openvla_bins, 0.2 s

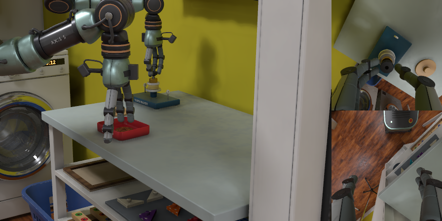R -103 31 1178, 0 96 27, 18 -26 95, 126, tips 0 -75 146, 12 74 147, -12 74 147. L -44 -141 1958, 0 96 27, -37 25 -90, 33, tips 0 26 145, 12 -24 147, -12 -24 147. Base. Camera 503, 0 -96 -27

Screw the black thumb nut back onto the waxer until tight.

128 128 128 128 128 128 255 128 128 128 128 128 128 128 128 128 127 128 128 128 47 106 68 128 128 128 128 128 128 128 128 128 128 128 128
